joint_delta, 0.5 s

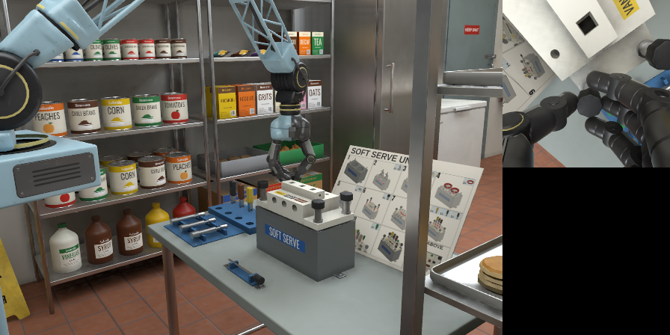R joints 19 47 16 95 -17 41 -124, 766 -96 204, 0 0 -100, -63 77 0, 25, tips 0 -21 175, 30 8 174, 0 27 178, -30 10 174. Torso joints 616. Base. Camera -203 -892 527, 69 68 -23, 70 -72 -3

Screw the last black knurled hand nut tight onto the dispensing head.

R395489355502663485984485t500513496i500505501m500487497r500504501 B500500500
